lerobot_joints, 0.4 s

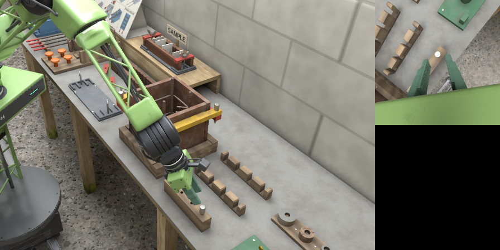R joints 18 47 90 38 24 -63, 1013 -248 123, 45 11 -88, 23 -97 0, 36. Torso joints 623. Base. Camera 1168 -975 950, -21 77 -61, 95 30 5
{"j1.pos": 18.0, "j2.pos": 47.1, "j3.pos": 89.6, "j4.pos": 37.7, "j5.pos": 23.6, "j6.pos": -63.4, "grip.pos": 34, "t1.pos": 623.3, "forward.pos": 0.0, "left.pos": 0.0, "turn_left.pos": 0.0}

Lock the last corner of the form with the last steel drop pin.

{"j1.pos": 18.0, "j2.pos": 48.0, "j3.pos": 89.9, "j4.pos": 39.5, "j5.pos": 22.6, "j6.pos": -65.5, "grip.pos": 35, "t1.pos": 623.3, "forward.pos": 0.1, "left.pos": 0.0, "turn_left.pos": 0.0}
